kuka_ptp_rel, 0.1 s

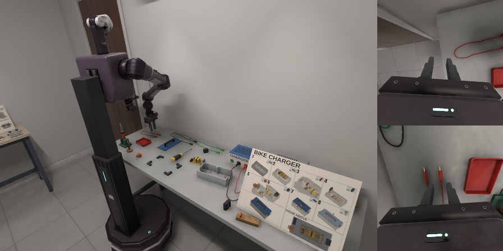R joints 64 -4 -113 63 -63 -16 75, 399 44 865, 1 -6 -100, -99 10 -1, 29. L joints 82 59 -123 109 -38 -30 -77, 445 274 949, 32 2 -95, -42 -89 -17, 29. Torso joints 925. Base. Camera -793 -1095 1586, 76 50 -41, 51 -86 -9

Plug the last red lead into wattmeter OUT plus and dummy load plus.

R: PTP_REL {A1 -0.25, A2 -0.11, A3 -0.11, A4 -0.44, A5 0.23, A6 0.01, A7 -0.27}
L: PTP_REL {A1 0.14, A2 0.30, A3 -0.22, A4 -0.16, A5 0.28, A6 0.70, A7 -1.41}
